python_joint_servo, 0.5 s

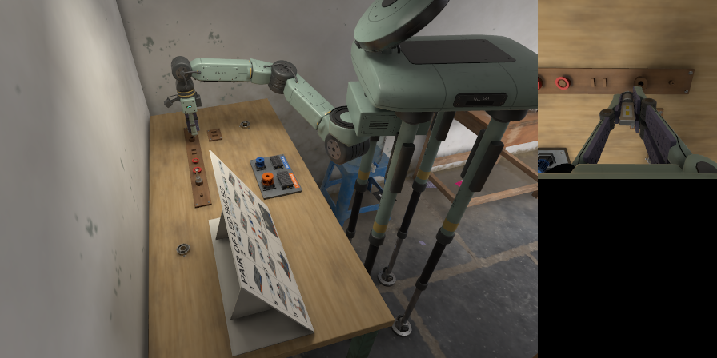R joints 59 108 -86 73 -74 99 0, 784 -209 957, 1 -1 -100, 27 -96 1, 17. Torso joints 600. Base. Camera 456 909 1657, 3 -76 -65, -100 -1 -3
arm.servo_j([1.025, 1.890, -1.493, 1.269, -1.293, 1.732, 0.005])
arm.gripper.move(0.017)
torso.move(0.600)
base.move(0.000, 0.000, 0.000)

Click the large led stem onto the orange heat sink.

arm.servo_j([1.212, 1.964, -1.336, 1.755, -1.137, 1.712, 0.342])
arm.gripper.move(0.009)
